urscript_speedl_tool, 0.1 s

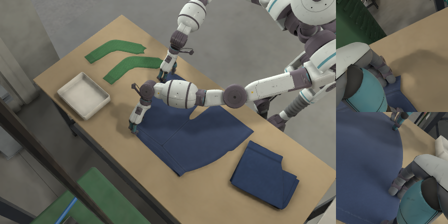R -32 1655 1168, 0 100 0, -68 0 -74, 54, tips 22 23 153, 30 96 155, 6 99 154. L -205 1655 838, 0 100 0, 47 1 88, 53, tips 22 -24 153, 30 -96 154, 6 -99 154. Base. Camera 1677, -2 88 48, 100 2 0

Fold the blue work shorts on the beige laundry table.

speedl(in_tool([-0.001, 0.011, -0.001, 0.00, 0.00, 0.00]), a=5) # right
rq_move(226) # right
set_thumb([0.004, 0.012, -0.002]) # right
set_index([0.001, -0.026, -0.001]) # right
set_middle([0.005, -0.041, -0.002]) # right
speedl(in_tool([0.007, 0.013, 0.000, 0.00, 0.00, 0.00]), a=5) # left
rq_move(230) # left
set_thumb([0.000, 0.000, 0.000]) # left
set_index([-0.001, 0.016, -0.011]) # left
set_middle([0.000, 0.029, -0.003]) # left
set_base([0.000, 0.000, 0.00])
